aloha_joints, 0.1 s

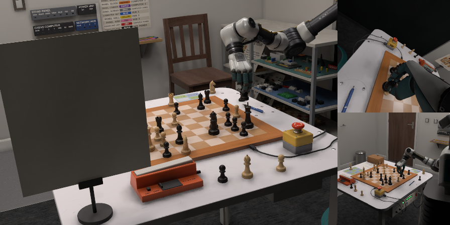R joints 26 46 93 77 -92 -50, 483 -386 124, 0 1 -100, 51 86 0, 7, tips 14 31 124, 25 53 126, 6 53 125, -10 41 59, -22 40 54. Torso joints 306. Base. Camera 1660 635 591, -58 -74 -33, -77 63 -7
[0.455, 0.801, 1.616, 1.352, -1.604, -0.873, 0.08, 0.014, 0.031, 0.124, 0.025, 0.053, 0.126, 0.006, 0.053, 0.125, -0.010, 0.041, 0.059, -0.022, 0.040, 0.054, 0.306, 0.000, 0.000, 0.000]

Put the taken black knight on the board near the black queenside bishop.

[0.600, 0.738, 1.401, 1.224, -1.602, -0.907, 0.00, 0.016, 0.041, 0.122, 0.023, 0.048, 0.124, 0.006, 0.050, 0.124, -0.011, 0.042, 0.058, -0.022, 0.041, 0.052, 0.306, 0.000, 0.000, 0.000]
